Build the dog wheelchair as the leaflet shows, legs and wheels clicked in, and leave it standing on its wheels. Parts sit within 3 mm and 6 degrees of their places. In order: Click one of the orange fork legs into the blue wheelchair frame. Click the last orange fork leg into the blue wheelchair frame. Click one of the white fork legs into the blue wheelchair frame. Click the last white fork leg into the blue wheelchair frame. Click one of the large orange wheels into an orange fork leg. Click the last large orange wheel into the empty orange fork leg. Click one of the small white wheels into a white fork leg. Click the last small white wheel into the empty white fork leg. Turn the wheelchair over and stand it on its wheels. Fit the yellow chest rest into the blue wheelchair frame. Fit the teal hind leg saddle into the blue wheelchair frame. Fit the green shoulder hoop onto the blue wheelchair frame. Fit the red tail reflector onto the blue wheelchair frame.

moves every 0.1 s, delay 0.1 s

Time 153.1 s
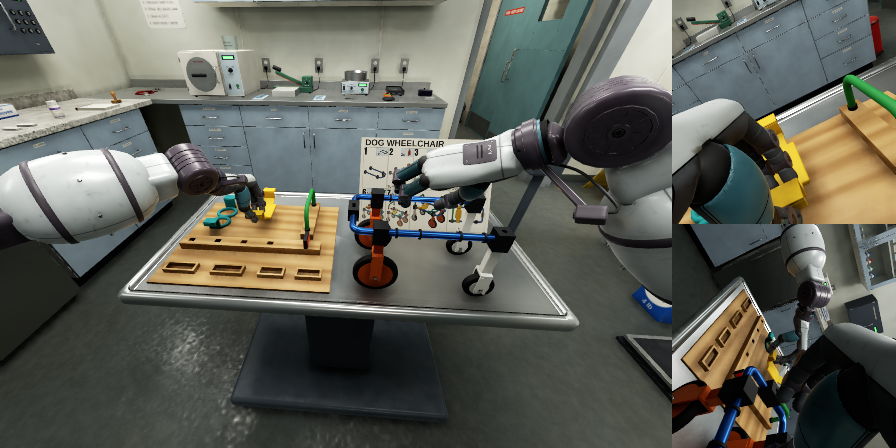C536 R547562350489581558402482508046t521525654i529591654m506591654e648589264 L443604407515598513494514401021t522462653i533420655m509421654e357551287 E503536

R550496478500501507500 L532459486
R548496479500501506500 L531460487
R544497481500500505500e522487443 L528463488
R540498483500500505500e512498454 L525466490
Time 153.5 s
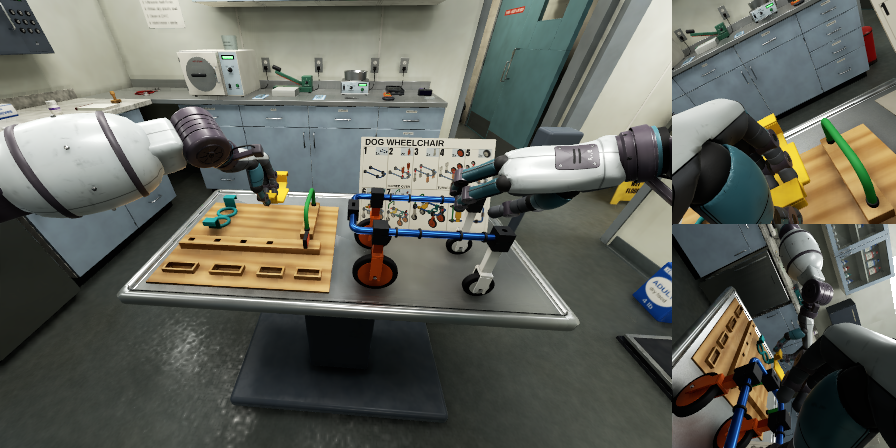C536 R568559341482579559404472508046t521525654i529591654m506591654e661586239 L457586401515598513494514401021t522462653i533420655m509421654e360544291 E503536

R540498483500500505500e498520468 L526467490
R544499482500500506500e492531472 L529466489
R549499480500500506500e491529472 L533463487
R551498478499500506500 L539466484
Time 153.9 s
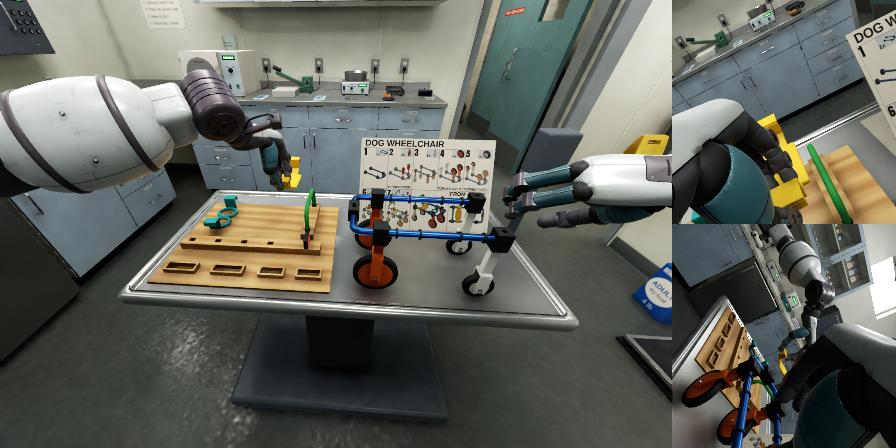C536 R585558333475576560407464507046t521525654i529591654m506591654e662593222 L468571396515598513494514401021t522462653i533420655m509421654e365538296 E503536

R551497477499501506500 L544472482500501500500e522483518
R552498478500501506500 L548481480e526485520
R552498478500500507500 L550489479e529487521
R552498477499500507500 L551496479
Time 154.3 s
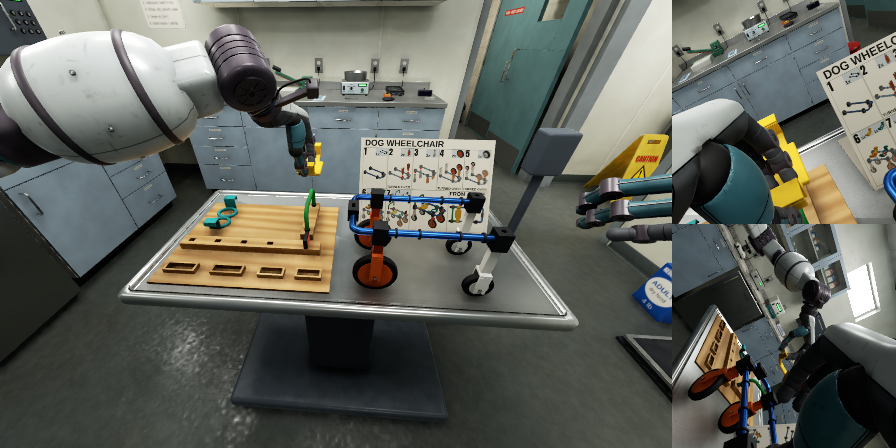C536 R606557323468573561411455507046t521525654i529591654m506591654e657604213 L487559389515598513493514401021t522462653i533420655m509421654e374531304 E503536

R552498477499500506500 L552498479
R552498478500500506500 L552500478e536495522
R550498479500501506500 L552500478500501500500e537490520
R542498482500501505500 L552501479
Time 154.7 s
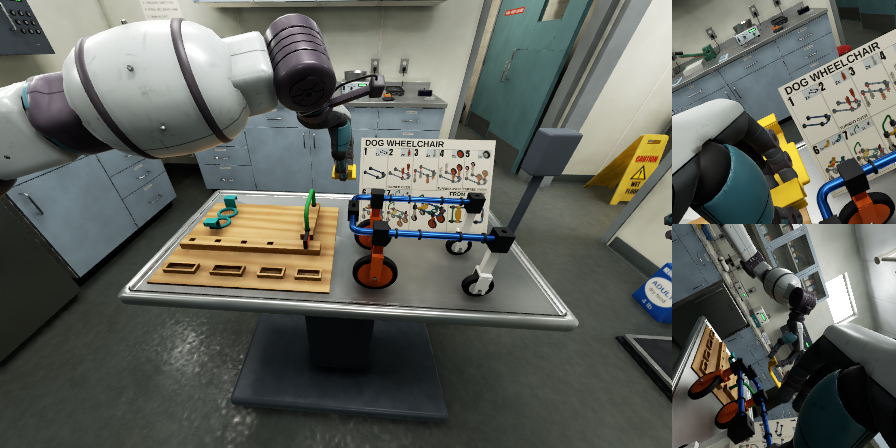C536 R628555313460569561416446506046t521525654i529591654m506591654e653610208 L509558379515598513493514401021t522462653i533420655m509421654e389528314 E503536

R531498486499500504500 L551501479
R517500493499500502500 L551504479e545496518
L551506479e546495516
L551508478e547495514
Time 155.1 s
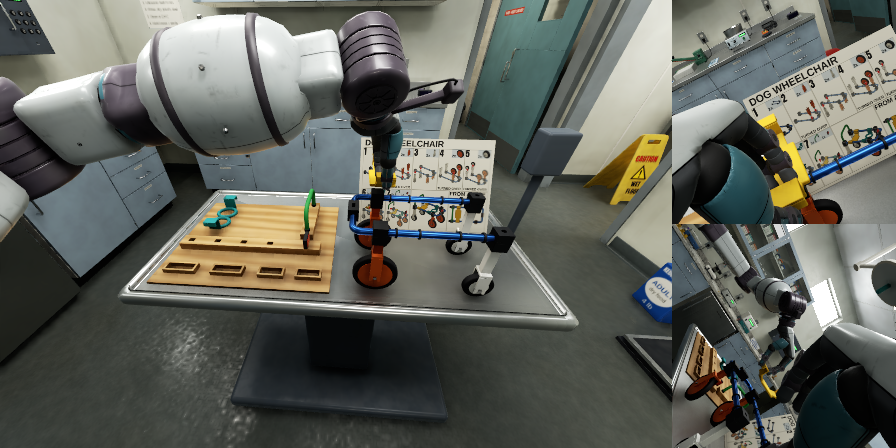C536 R641554307456566561420440507046t521525654i529591654m506591654e653611207 L532559370515598513492514401021t522462653i533420655m509421654e407526322 E503536

L551508478e547496512
L551509478501501500500t500490497i499506498
L550510479
L548511480e549501506
